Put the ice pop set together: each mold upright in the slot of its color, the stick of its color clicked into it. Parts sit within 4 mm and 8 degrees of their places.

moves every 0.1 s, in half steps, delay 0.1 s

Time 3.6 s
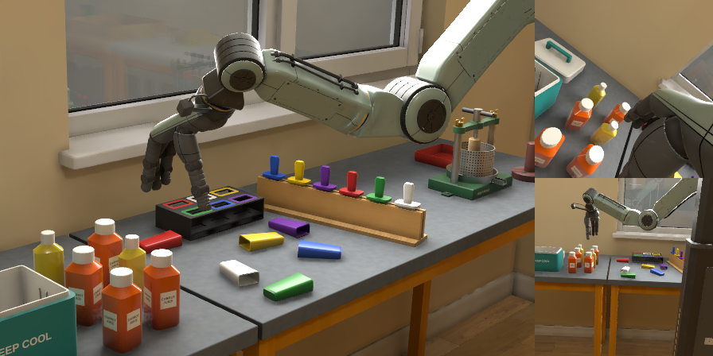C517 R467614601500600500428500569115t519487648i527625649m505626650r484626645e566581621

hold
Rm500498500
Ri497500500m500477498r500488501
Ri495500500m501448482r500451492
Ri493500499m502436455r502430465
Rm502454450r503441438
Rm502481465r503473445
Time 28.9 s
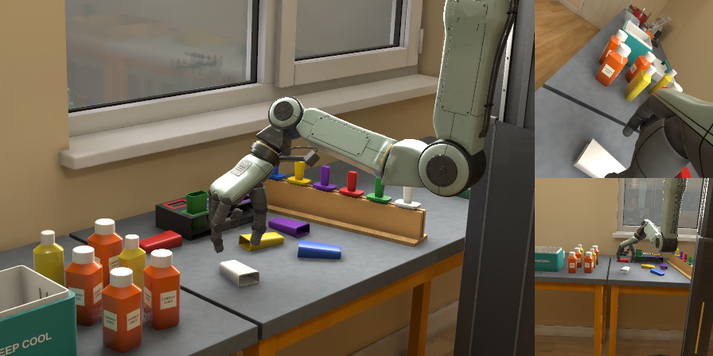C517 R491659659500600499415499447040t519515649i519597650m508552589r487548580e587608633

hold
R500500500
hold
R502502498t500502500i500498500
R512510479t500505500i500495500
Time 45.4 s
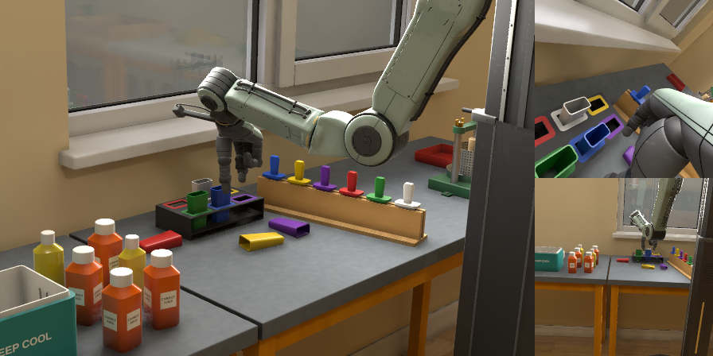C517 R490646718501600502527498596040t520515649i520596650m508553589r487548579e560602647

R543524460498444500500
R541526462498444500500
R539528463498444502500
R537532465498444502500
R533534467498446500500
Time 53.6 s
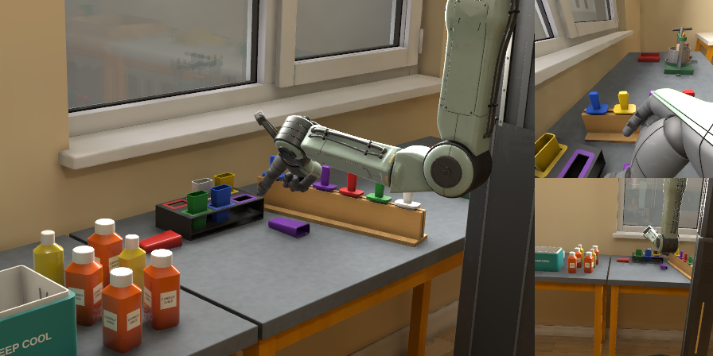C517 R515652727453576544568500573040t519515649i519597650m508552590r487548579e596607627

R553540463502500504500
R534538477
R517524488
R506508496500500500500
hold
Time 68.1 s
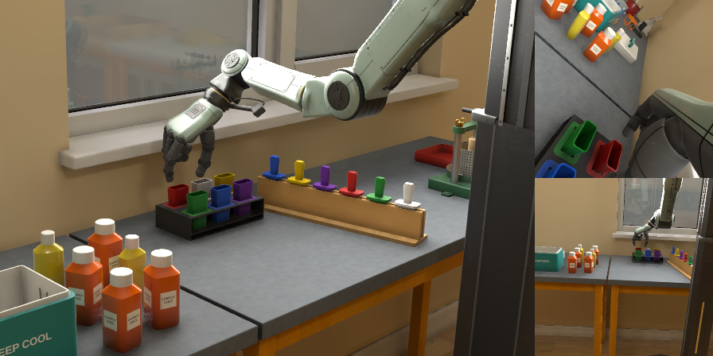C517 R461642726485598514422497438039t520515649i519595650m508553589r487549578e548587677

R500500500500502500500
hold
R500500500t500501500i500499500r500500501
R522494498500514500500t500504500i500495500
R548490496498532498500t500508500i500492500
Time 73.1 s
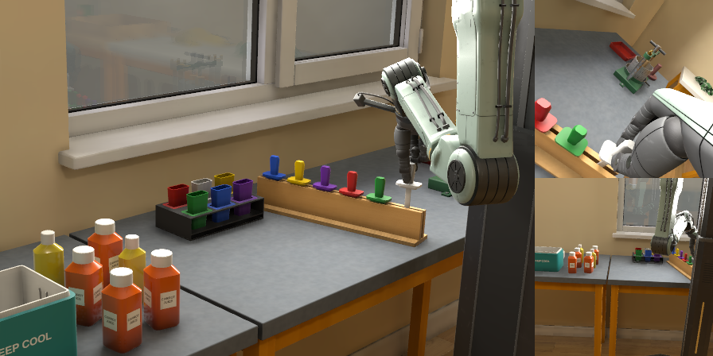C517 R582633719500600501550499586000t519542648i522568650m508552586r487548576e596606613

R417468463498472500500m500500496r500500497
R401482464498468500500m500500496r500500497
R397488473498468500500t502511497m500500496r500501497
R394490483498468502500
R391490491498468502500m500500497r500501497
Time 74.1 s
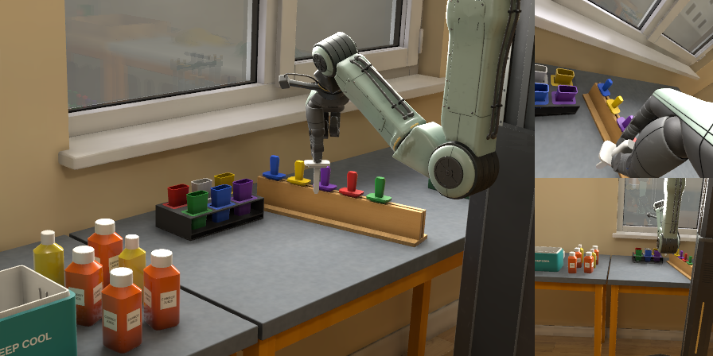C517 R526625712501600500493500600000t519542648i522568650m508554576r487551568e589608632

R393494521498468502500
R392494525498468504500
R394496529500468504500
R397496535500466502500
R399496541500466502500
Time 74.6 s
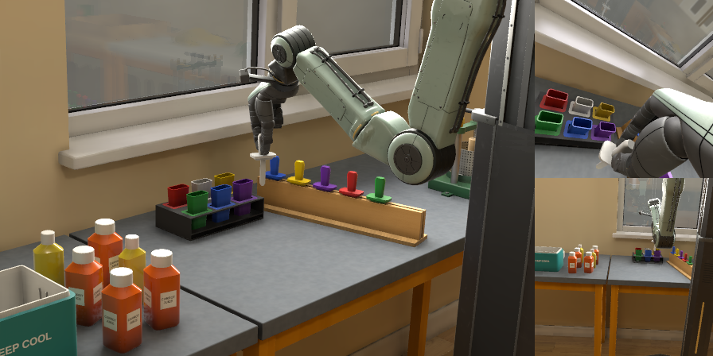C517 R497623720501600499463501593000t519542648i522568650m508554576r487552568e571605646

R402498547500468502500t503512496i502489496
R404500552500468502500
R411500560500468504500
R423504561500472504500
R446514551502478504500
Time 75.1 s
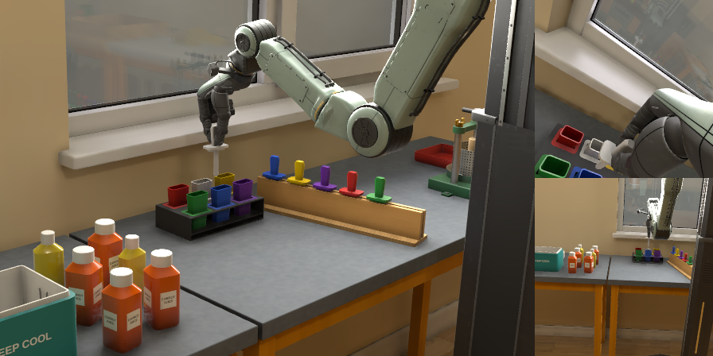C517 R472624735501600499437502578000t520542648i522568650m508554576r487552568e554596662

R471520537502486502500
R489514517
hold
R500500500
R500500500500500502500
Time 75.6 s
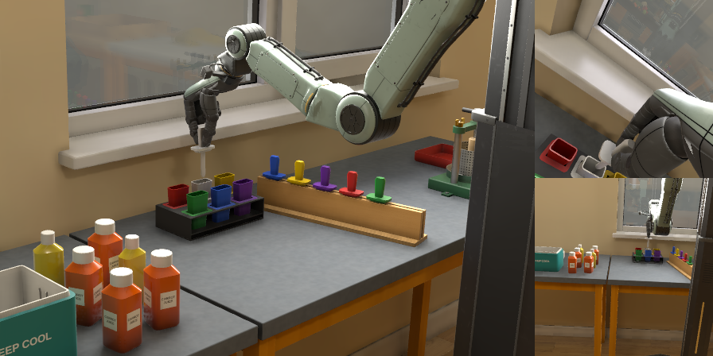C517 R468626740501600500432501574000t520542648i522568650m508554576r487552568e552594666

hold
hold
R500516498504500502500
R500534496506500503500
R502546496504500504500
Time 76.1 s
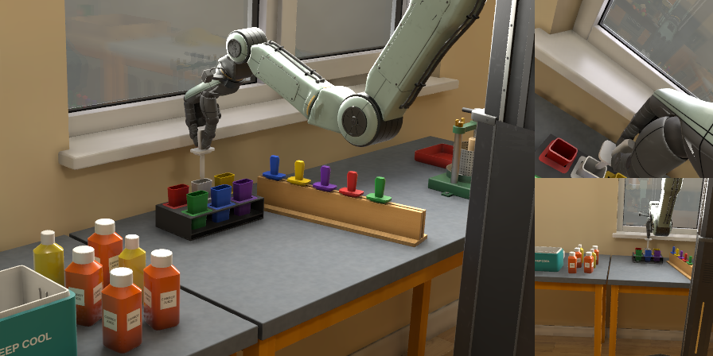C517 R468630740499600502432498574000t520542648i522568650m508554576r487552568e554595664

R500550500
R500546502
R500540500
R502536498
R502536498
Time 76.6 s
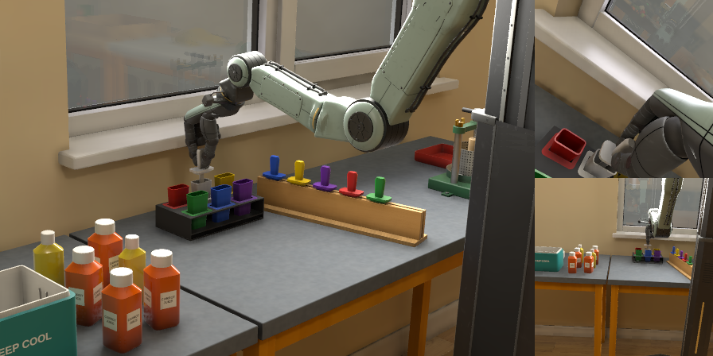C517 R468641740498600503432497574000t520543648i522568650m508554576r487552568e556597662

R502536498
R500534500
R500530500
R504536498
R504536498t501511497
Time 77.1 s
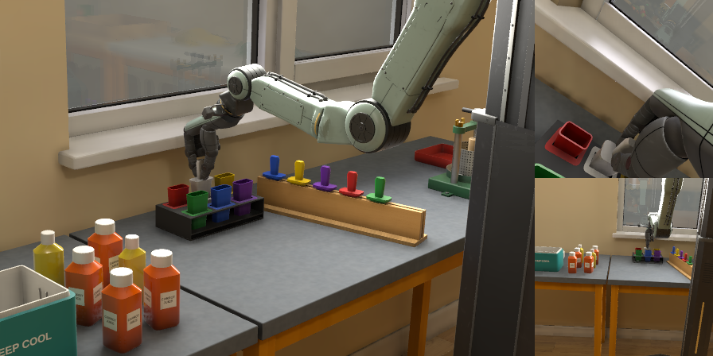C517 R468646740497600503432496574000t520543647i522568650m508554576r487552568e556597662

hold
hold
R502526500t501506499i501494498
R502518498t501500500i500500501
R502510498t500499500i500501500
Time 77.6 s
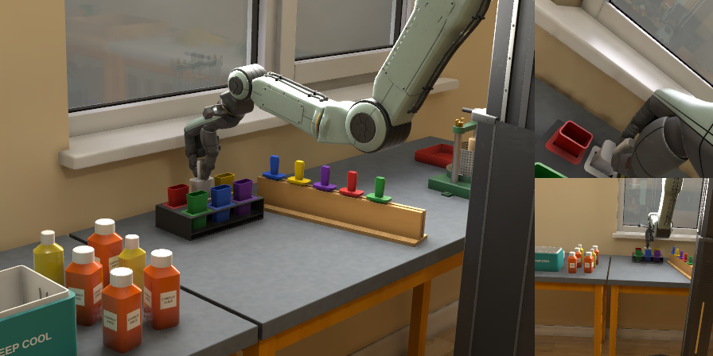C517 R468646740497600503433496574000t520542648i522568650m508554576r487552568e556597662

R502502498
R502500498t500500499i500501499
R502498500t500499500i500501500
R500494500t500495500i499505500m500500501r500500501
R498488500t500491501i498511500m500500502r500498505
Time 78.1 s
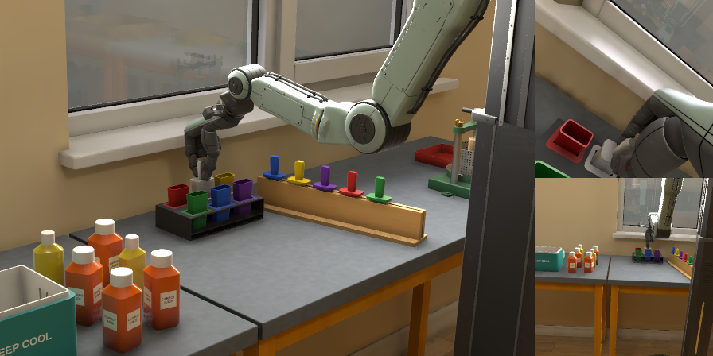C517 R468646739498600502432497574004t520539648i522572650m508554576r487552568e556597662

R498476500i498509500m500499508r500497508
R500462500500502500500t500496501m500499506r500497508
R504446502500504500500m500497506r500499506
R511440507500510500500m500498505r500500504
R528456518500524500500
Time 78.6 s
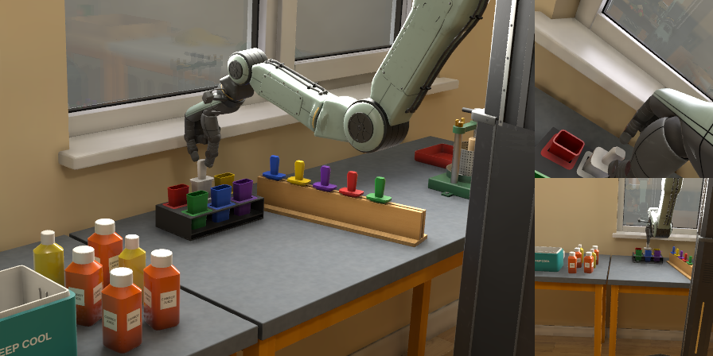C517 R469634740498600503436496576014t519532649i520581650m508550585r487548578e556597662

R545480530498540498500
R558494539498552498500m500501502
R564496545498558498500
R568500546498560498500
R570500548500562498500m499501501
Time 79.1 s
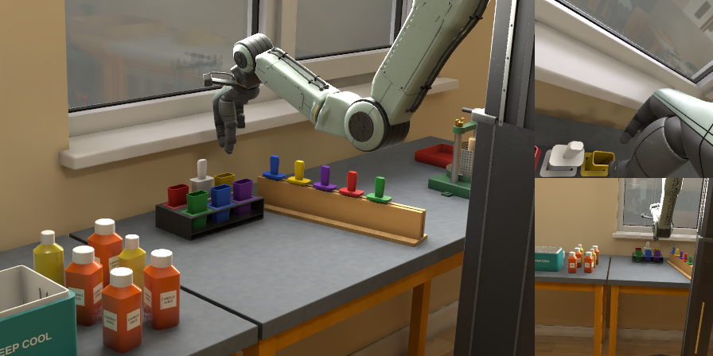C517 R485631751499600501479498598015t519532649i520581650m508551588r487549579e556596664

R570504548500562498500m499501501
R568506546500562498500m500501501
R566508547500560498500m500501501
R564510545498558498500
R556516539498552500500
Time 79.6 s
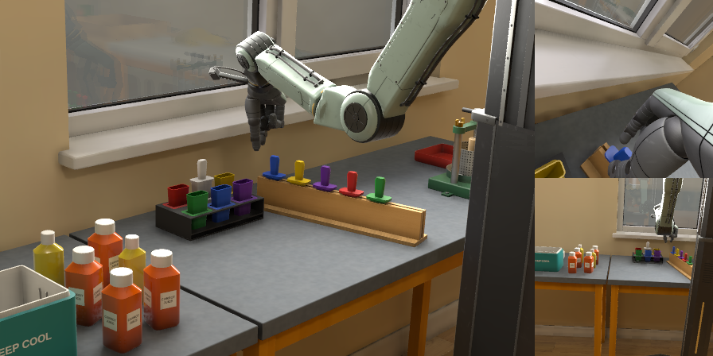C517 R504633763500600500536500593015t519532649i520581650m508552589r487549579e554593671

R543520528500542500500
R523512514500524498500
R506502503
R500500500
hold
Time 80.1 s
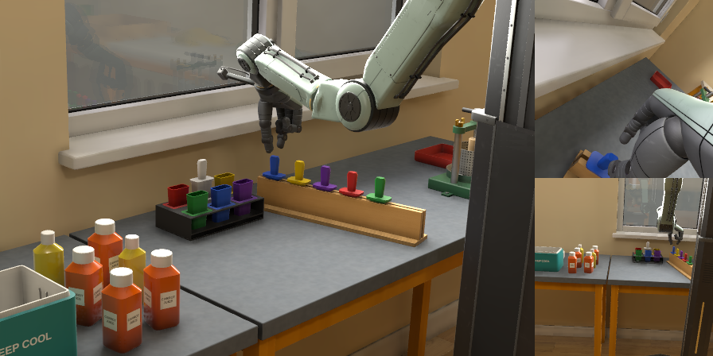C517 R510636767500600500554500584015t519532649i520581650m508552589r487549579e553590675

R500504500t500502500i500499500
R500522500t500506500i501496500
R500542498502498500500
R502548498t500505500i500495500
R500544498t500505500i500496500
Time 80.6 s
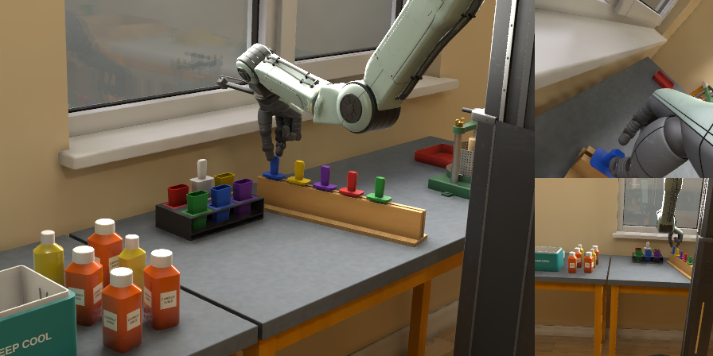C517 R510643767500600500553500585008t520538649i521577650m508552589r487549579e553591673

R500536500500500500500t500505500i500496500
R500526500t500505500i501495500
R500514500t500505500i501495500
Rt500500499i501495500
Rt500502499i500499500
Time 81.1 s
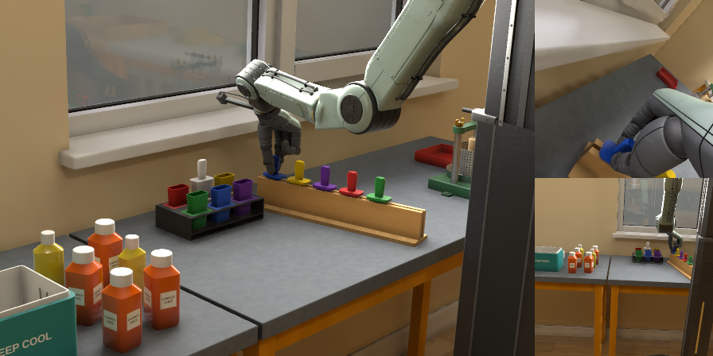C517 R510649767500600500553500585000t520542649i522571650m508552589r487549579e553591673

Rt500506498i500496498m500500499
R500496500t501512497i501492497m500500496r500500497
R500478500t502515496i502488496
R500454500t501513496m500500496r500500496
R500430500m500500496r500500497
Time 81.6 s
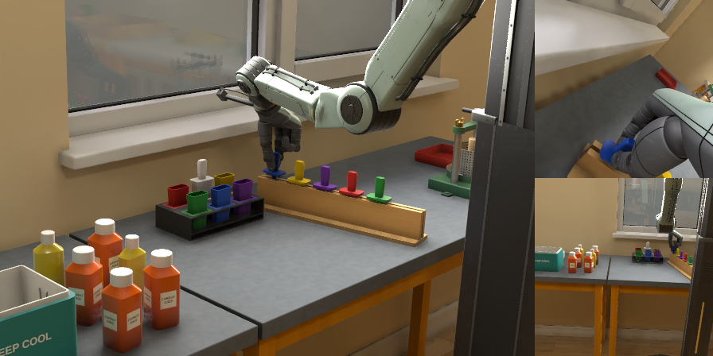C517 R510644767500600501553500585000t520544648i522570650m508553585r487549576e553591673

R500418498500498500500m500500496r500500497
R491434487500486500500t502512496m500500496r500500497
R480458474500470498500m500500496r500501497
R468472459500456498500r500501497
R461476447498448500500m500500497r500501497
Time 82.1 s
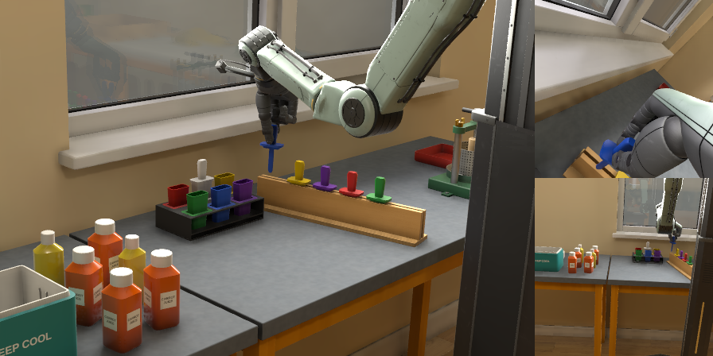C517 R505629761500600501534499594000t519545648i522570650m508553579r487549571e555594669

R457480441498446500500
R455484440500444500500m500501497r500501498
R453486440500444502500
R453488438498444502500r499501498
R455490438498442500500
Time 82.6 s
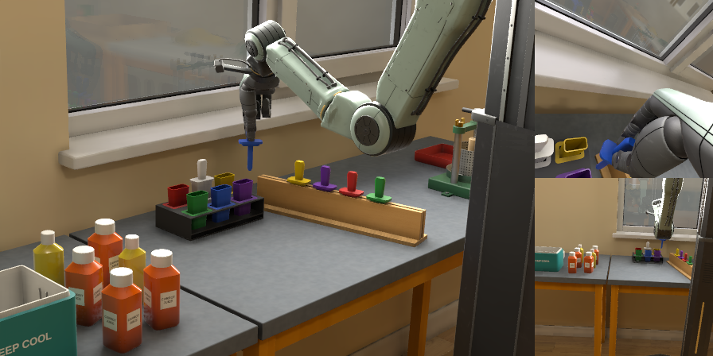C517 R492624745500600501481499598000t519545648i522570650m508554576r487551568e560599660

R453494440498444500500
R455498442498448502500
R459502447498452502500
R471512462498462502500
R482522475498476500500
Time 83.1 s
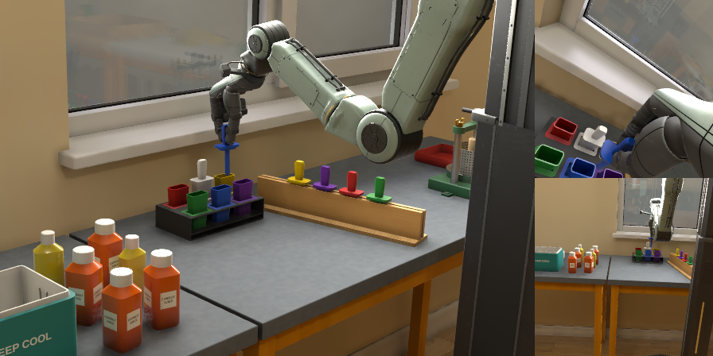C517 R481624730500600501438499578000t519545648i522570650m508554576r486551567e562601656

R491518489498488500500
hold
R500500500500500502500
hold
hold
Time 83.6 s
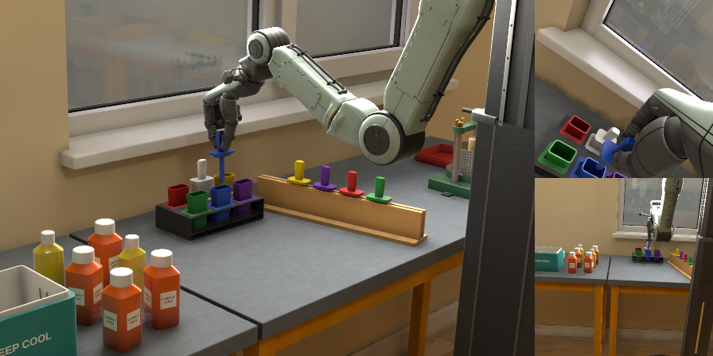C517 R480626729500600500434499575000t519545648i522570650m508554576r486551567e563601656

R502518496504502506500
R503536494507502509500
R503548494
R502550498t503511497r500501500
R500550500
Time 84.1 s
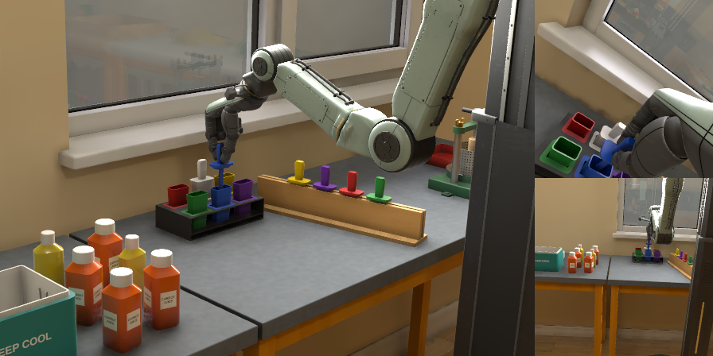C517 R480636728496600503435495575000t519545648i522570650m508554576r486551567e568603651

R498542500
R500534500
R502530498
R502528498
R500526500
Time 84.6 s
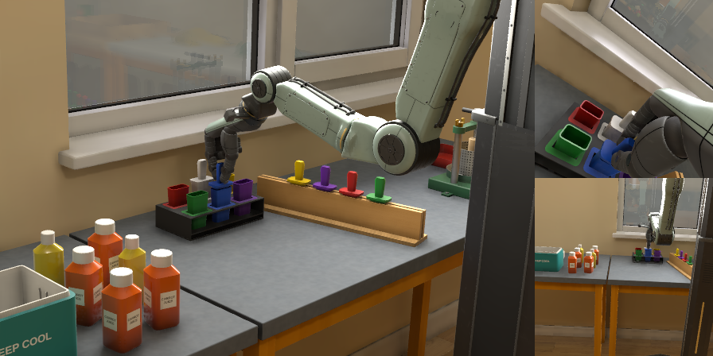C517 R480646728495600503435494575000t520544649i522570650m508554576r486552567e569604650

R500526500
R502536498500500500500
R502532498
Rt501514496
R502532498
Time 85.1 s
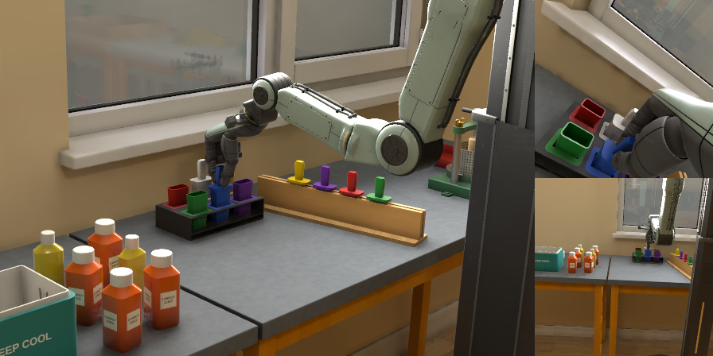C517 R479646728494600505435492575000t519543649i522569650m508554576r486552567e569604649

hold
R502530498t501510497i501492498
R502524498t500503499i500497499
R502518498t500499500i500501500
R502510498
R504504498t500499500i500501500
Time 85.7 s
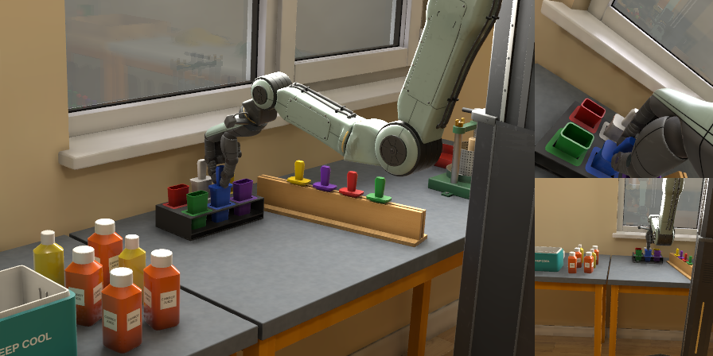C517 R479647728494600504435493575000t519543649i522571650m508554576r486552567e569604649

R502500498t500498500i500501500
R502498500t501496500i500503500
R500496500t501490500i499508500m500499503r500498503
R500492500t500488500i498510500m500499505r501497507
R500478500t500493500i499507500m500497507r501497508
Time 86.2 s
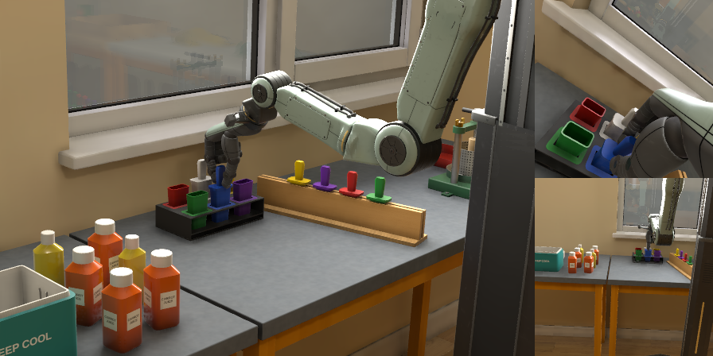C517 R480646728495600504435494575013t519533649i521578650m508553578r486550570e569604649

R500462500i499502500m500500508r501498507
R502446502500504500500r500500505
R511440507500510498500m500501505r500500504
R528456520498524498500
R547480532498538498500m500500503
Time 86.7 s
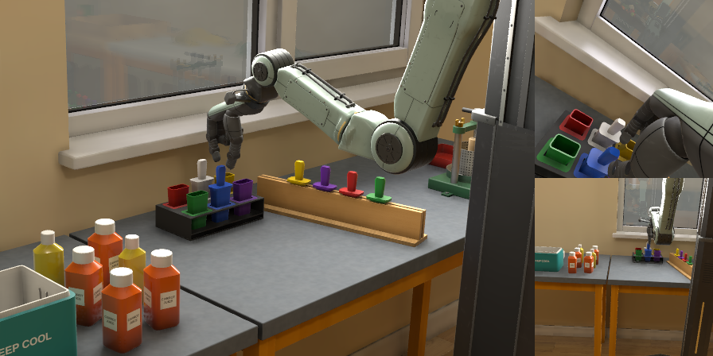C517 R483633730496600504442494582016t519531649i520581650m508552587r487548579e568603651

R562492541498550498500
R568496548498558498500
R573498552498560498500
R573500552498560496500
R573504550498560496500
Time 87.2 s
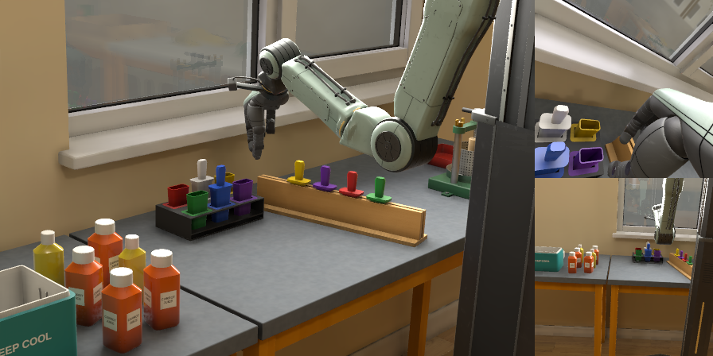C517 R502631742498600503492497600016t519531649i520581650m508552589r487548579e567603654

R575506550498560498500
R573508550498560498500
R571510550498558498500
R560516541498552498500
R545518532498542498500
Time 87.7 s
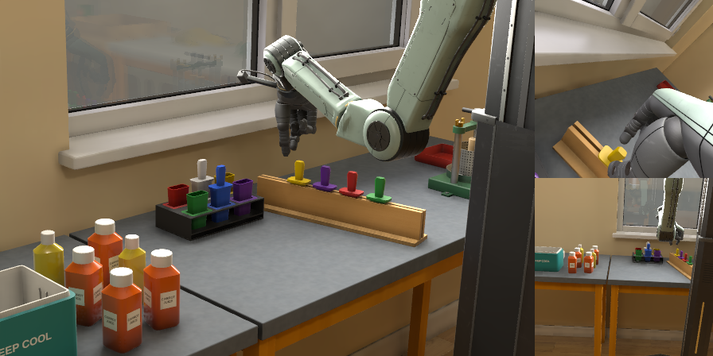C517 R521634755499600500545500589016t519531649i520581650m508552589r487548579e565600662

R526512518500522498500
R508504503500506498500
hold
hold
R498524500t500502500
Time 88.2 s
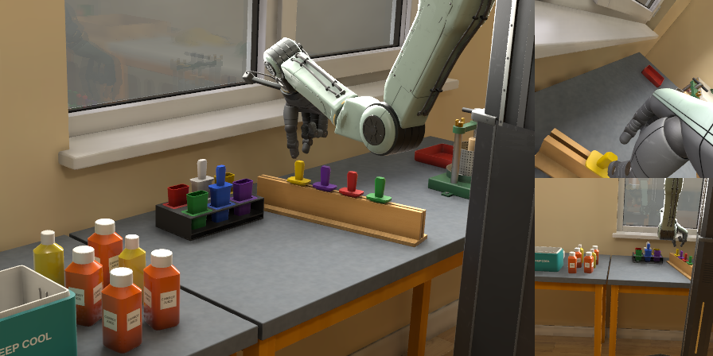C517 R525636757500600500554500584016t519531649i520581650m508552589r487548579e564599664

R498546502500498500500t500505500i500497500
R500550500t500505500
R502542500t500505500i500496500
R502536498t500504500i500496500
R500528498t500504500
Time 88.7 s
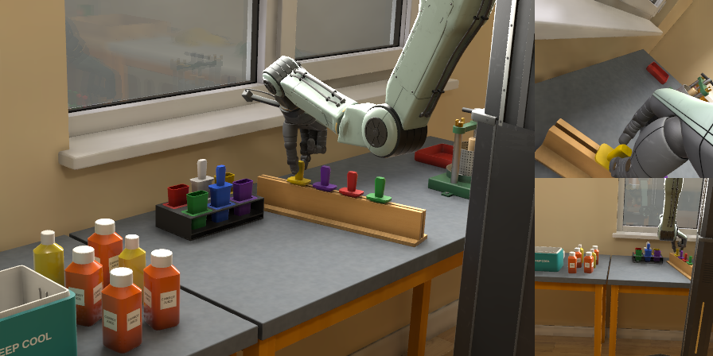C517 R524647757500600500554500584008t520538649i521577650m508552589r487548579e565600663

R500514500t500504500i501496500
Rt500504500i501496500
R500500500t500504500
Rt500504500i500496500
Rt500499500i500496501
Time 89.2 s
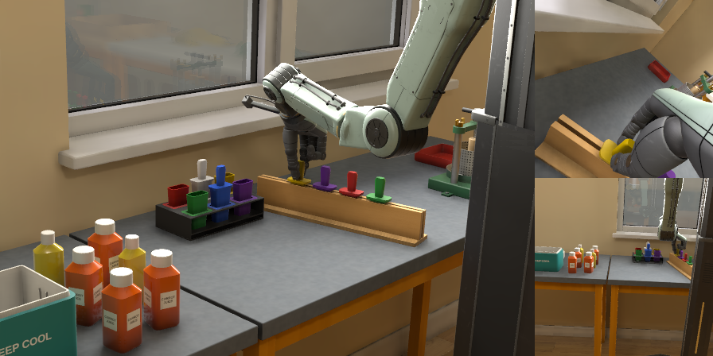C517 R524649757500600500553500584001t520542649i522571650m508552589r487548579e565600662

Ri500498500
R500488500t500506498i500497498
R500468500t501513497i501493497m500500497r500500497
R500442500t502516495i502490496m500500496r500500496
R500420500t501513496i502489496
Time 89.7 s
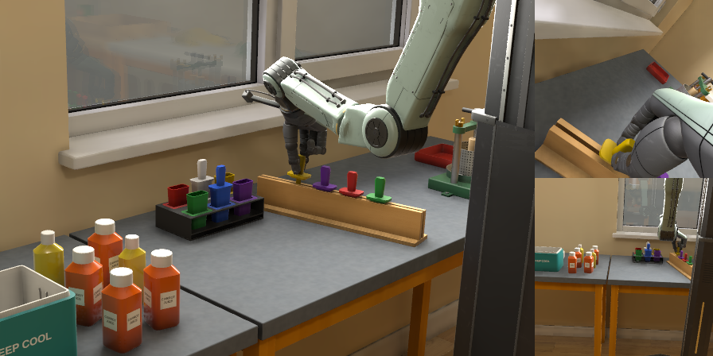C517 R524642757500600500553500584000t519544648i521570650m508552587r487548577e565599663

R494422499500492500500i502488496m500500496r500500497
R480446498500476500500m500500496r500500497
R461466495500462498500m500500496r500500497
R445474493500452498500m500500496r500501497
R435478492500446500500m500500496r500501497
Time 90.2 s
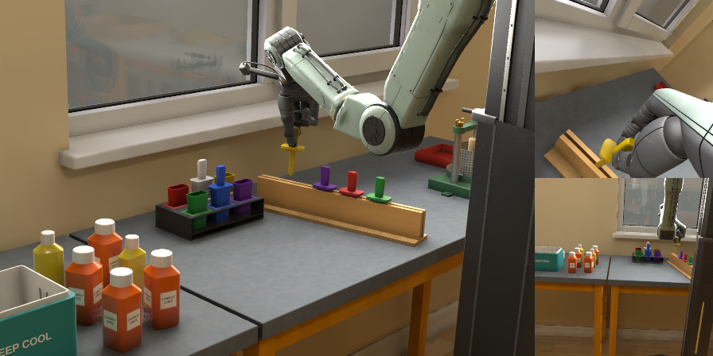C517 R516628757501600500529500596000t519545648i522571650m508553581r487549572e563599663

R433482492500444500500
R431484492500444502500m500501497r500501497
R429486490498442502500
R429488490498442502500
R429492490500444502500t502511497m500501499r499502499
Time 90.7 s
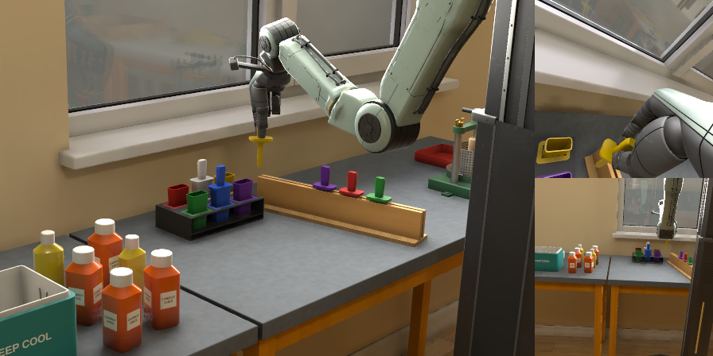C517 R497624754501600500475500597000t519545648i522571650m508554577r487550568e561597665

R431496492500446502500
R435500492500448502500
R447506492500456502500
R465518495498468502500
R480520498498482502500
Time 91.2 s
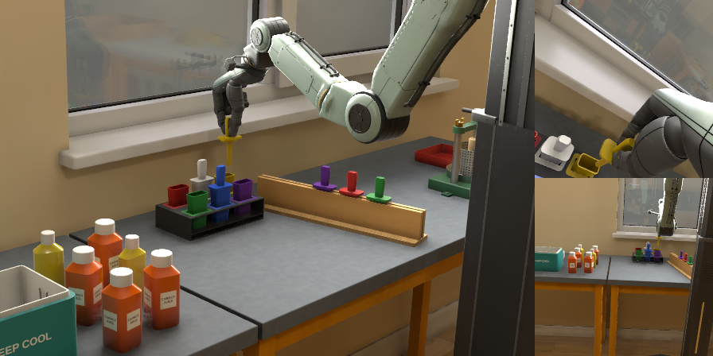C517 R481625752501600500436500576000t519545648i522570650m508555576r486552568e557594670

R494510499500494502500
hold
hold
R500500500
R500510498502498500500
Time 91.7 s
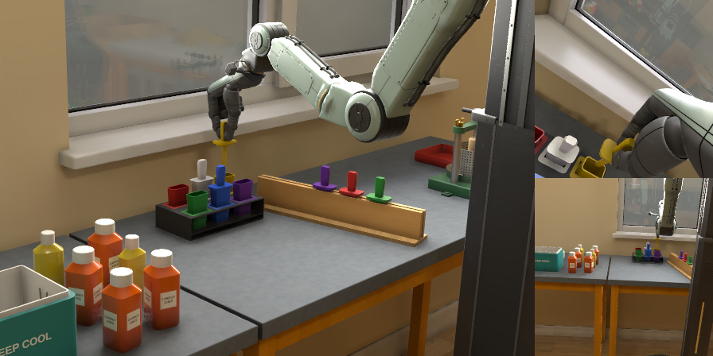C517 R480626752500600500434500575000t519545648i522570650m508555576r486552568e557594670

R500526496504498500500
R501542494506498499500
R502550496
R500550498
R500544500
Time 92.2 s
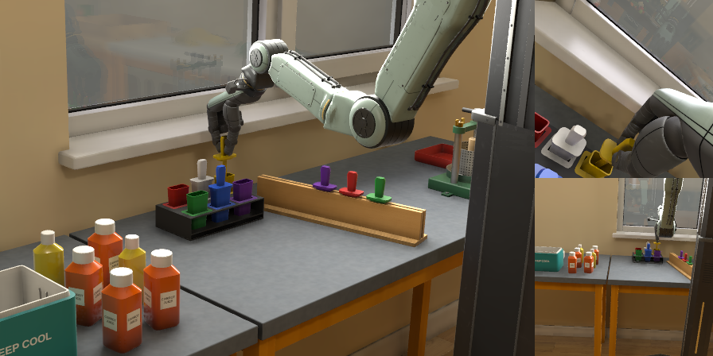C517 R480637752501600504432498574000t519545648i522570650m508555576r486552568e559596667

R500540500
R502536498
R502536498
R500536498
R500536498
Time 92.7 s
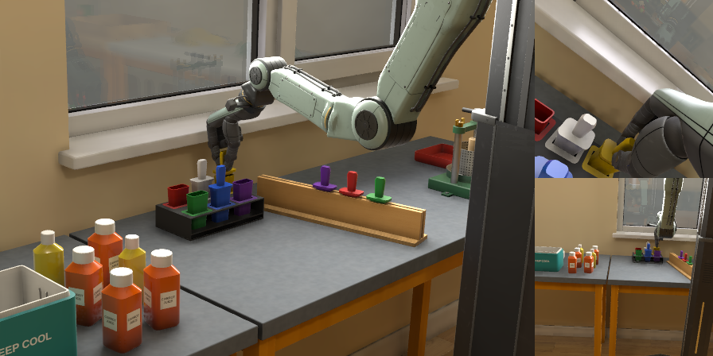C517 R480645752500600504432497574000t519545648i522570650m508555576r486552568e560597666

R502536498
R504534498
R504534496
hold
hold
